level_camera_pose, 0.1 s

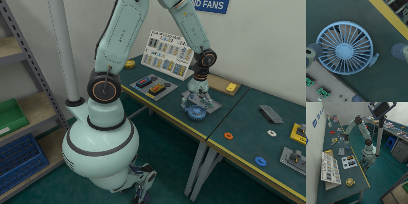R 209 498 604, -1 100 0, -84 -1 55, 103, tips 0 -59 147, 51 30 147, -51 30 147. Base. Camera 572, 0 63 78, 100 0 0
R552624401499600500416499555103t500500500i500500500m500500500 B500500500

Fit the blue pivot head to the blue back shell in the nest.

R555624398499600500415499553103m500501500
